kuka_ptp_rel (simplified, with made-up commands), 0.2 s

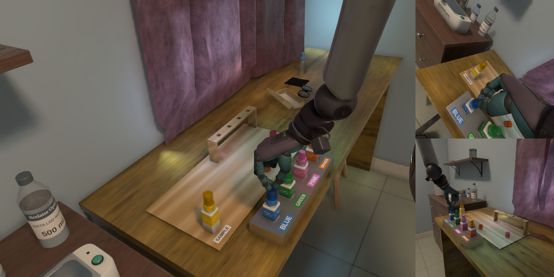R joints -36 38 -19 136 -19 -32 22, 402 137 144, 0 0 -100, 92 38 0, 0, tips 15 38 125, 24 53 125, 6 50 125, -10 40 66, -21 39 59. Torso joints 762. Base. Camera 157 647 635, 54 -65 -54, -81 -59 -9

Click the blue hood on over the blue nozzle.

PTP_REL {A1 -0.54, A2 1.70, A3 -0.13, A4 -0.41, A5 1.03, A6 -1.11, A7 -0.07}
SET_thumb({thumb_x 0.0, thumb_y 0.1, thumb_z -0.6})
SET_index({index_x -0.2, index_y 2.1, index_z -0.3})
SET_torso({t1 -0.8})
